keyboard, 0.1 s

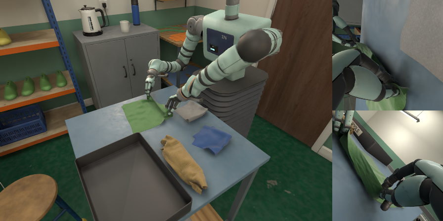R -104 554 882, -15 84 -52, -24 -54 -81, 0, tips 14 46 102, 18 55 105, 4 31 101. L 8 555 712, -42 84 -34, 46 -12 -88, 0, tips 12 -35 105, 18 -40 105, 3 -40 106. Base. Camera 576, -1 60 80, 100 1 0

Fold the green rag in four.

R> r1 w1 thumb -1 -19 6 index 0 9 3 middle 0 11 2 L> r1 thumb -2 18 7 index 2 -16 6 middle 0 -12 3
